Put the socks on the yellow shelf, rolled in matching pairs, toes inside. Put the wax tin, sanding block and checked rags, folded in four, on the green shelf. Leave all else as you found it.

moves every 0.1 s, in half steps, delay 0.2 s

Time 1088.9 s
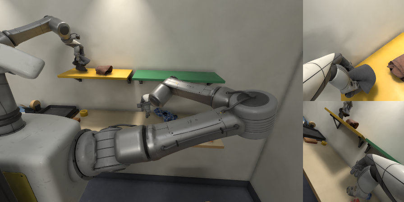C525 R493603436491595529470469590038t514524634i525578636m506578635r489579631e565549337 L385550508501600505493505400013t516466635i525437636m506436636r489443631e325525419

hold
hold
hold
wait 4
L497502493494500499500
L498508491490500500500
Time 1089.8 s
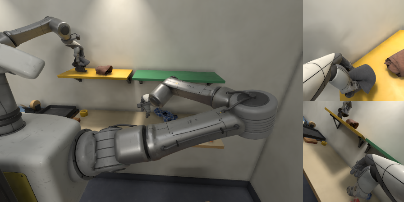C525 R493603436491595529470469590038t514524634i525578636m506578635r489579631e565549337 L385551507500600501493501400013t516466635i525437636m506436636r489443631e325525420

L498512491485500501500
L496514491481500502500
L498516491479500502500
L497516493479500502500
L498516500479500502500
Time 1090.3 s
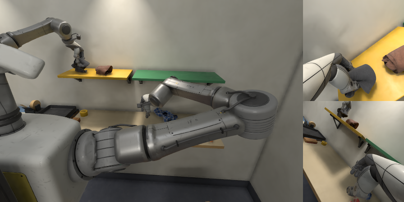C525 R493603436491595529470469590038t514524634i525578636m506578635r489579631e565549337 L385554504499599488493488401013t516466635i525437636m506437636r489443631e330527422

L498514508477500501500
L500514510479500502500
L499512506483500503500
L498506502490500500500
hold
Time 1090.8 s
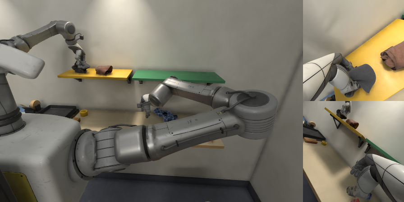C525 R493603436491595529470469590038t514524634i525578636m506578635r489579631e565549337 L385559505498595469494469405013t516466635i525437636m506437636r489443631e342530427

hold
hold
hold
hold
hold
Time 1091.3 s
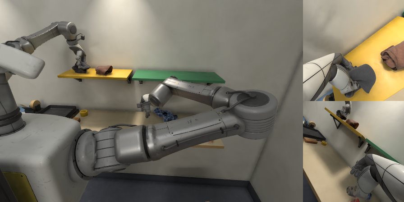C525 R493603436491595529470469590038t514524634i525578636m506578635r489579631e565549337 L385559506498594466493466406013t516466635i525437636m506437636r489443631e344531427

hold
hold
L496498497508500500500t500497499i499500500m501500500r500499501
L496496497515500499500t500503499i500494500m500494500r500490501
L495496497516500499500t499509499i500487500m500488500r500486500
L496496497519500498500t498510499i500487499m500487499r500481500
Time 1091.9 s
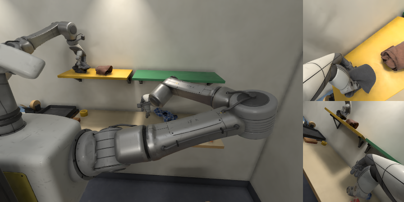C525 R493603436491595529470469590038t514524634i525578636m506578635r489579631e565549337 L385559506498595470493470405014t516466635i525436636m507436636r489442632e340530426

L496496497519500498500t499509500i499490500r500488499
L496494497517500497500t499504500r500492500
L498494498517500497500i500499500e474492488
L498496498519500498500
L496496497519500498500
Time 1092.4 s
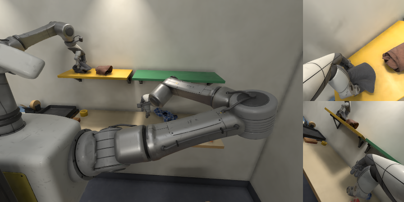C525 R493603436491595529470469590038t514524634i525578636m506578635r489579631e565548337 L384558507499599486493485401039t514477634i524422636m507422635r489422631e330528423

L496496497517500497500
L496496497517500497500
L496496497516500499500
L498496498510500500500
L498496498504500499500
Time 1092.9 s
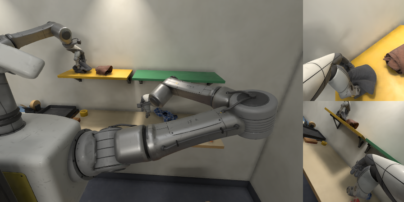C525 R493603436491595529470469590038t514524634i525578636m506578635r489579631e565548337 L384558507501600502493502400039t514477634i525422635m507422635r489422632e322527419

L498498498
hold
hold
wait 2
L497498495
hold
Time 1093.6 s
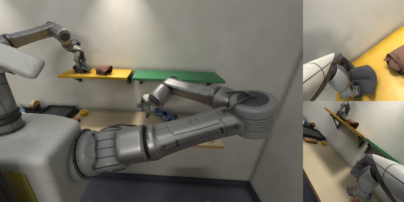C525 R493603436491595529470469590038t514524634i525578636m506578635r489579631e565548337 L384557507501600505493505400039t514477634i525422635m507422635r489422632e322527419

L496498497
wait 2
L497490495502500500500t500501500i500498500m500498500r500498500
L497480493t499504500i500495500m500495500r500494500
L498472491504500499500t499508500i500491500m500491500r500491500
L498468491506500499500t498509500i500491500m500491500r500491500
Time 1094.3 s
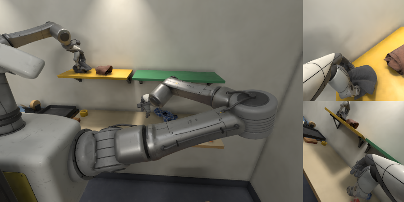C525 R493603436491595529470469590038t514524634i525578636m506578635r489579631e565548337 L384556507501600506493506400040t514478634i525421635m507421635r489421632e321526418

L496466491506500499500r500494500
L496466491504500499500i500497500
L497470493504500499500
L497478495
L497488495502500500500
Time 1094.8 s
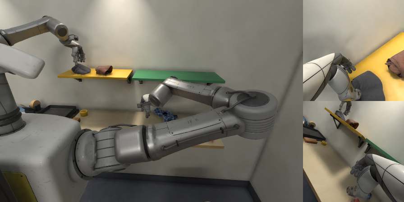C525 R493603436491595529470469590038t514524634i525578636m506578635r489579631e565549337 L384548506501599510493510401059t512487634i525411635m507411635r489411632e321523416

hold
hold
hold
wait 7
L496490479502500498500t500503500i500497500m500497500r500497500
L495482456506500499500t499506500i500494500m500494500r500494500
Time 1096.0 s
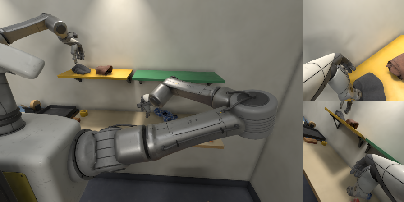C525 R493603436491595529470469590038t514524634i525578636m506578635r489579631e565549337 L384546505501599511493511401060t512487634i525411635m507411635r489411632e321522416

L493474435508500500500t499509500i500491500m500491500r500491500
L494470423508500500500t499508500i500492500m500492500r500492500
L495474419508500500500
L497482418508500500500
L497496416508500500500e462486459
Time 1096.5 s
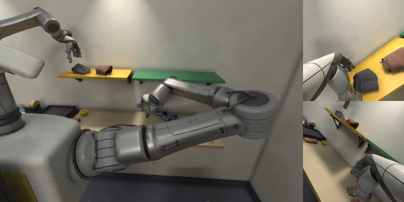C525 R493603436491595529470469590038t514524634i525578636m506578635r489579631e565548337 L383540490501598519493519402079t511497634i525401635m507401635r489400632e311518407

L498508414508500500500e462488457
L501522406509500498500
L504532403509500498500
L505540407508500500500
L507546418508500500500
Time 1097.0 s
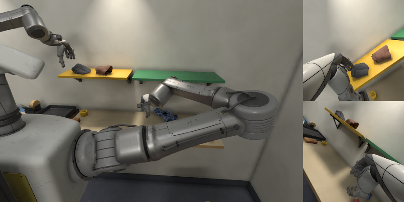C525 R493603436491595529470469590038t514524634i525578636m506578635r489579631e565549337 L384543469502596528494528404081t511498634i525401635m507401635r489400632e302515398

L509550439506502499500
L509554457506500499500
L509560475506500501500
L511564486506500501500e511504517
L511572488504500499500e513508523
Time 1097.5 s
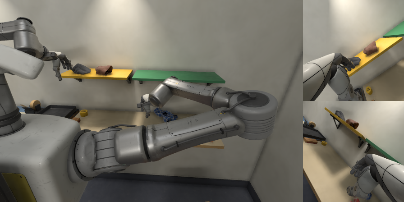C525 R493603436491595529470469590038t514524634i525578636m506578635r489579631e565549338 L387558453503593536494537407081t511498634i525401635m507401635r489400632e298516394

L511580488504500499500e516514532
L510588490506500499500e522520539
L510592492506500499500e527526547
L508592493504500501500e528532551
L505590495504500501500e530536551
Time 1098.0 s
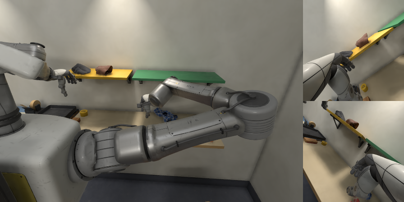C525 R493603436491595529470469590038t514524634i525578636m506578635r489579631e565549337 L390580451503591541494542409081t511498634i525401635m507401635r489400632e303520402

L503588495504500499500e528540549
L501584496504500499500
L499582504
L499582512504500501500
L501582525
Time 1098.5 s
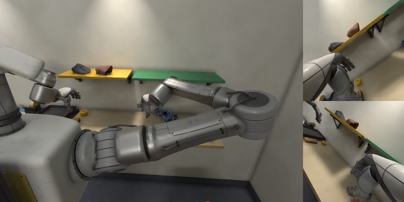C525 R493603436491595529470469590038t514524634i525578636m506578635r489579631e565549337 L391603451504590544494544411081t511498634i525401635m507401635r489400632e310532415

L501582533
L502578541502500498500
L500574547504500499500
L501566553e512548521
L501558555e511540517
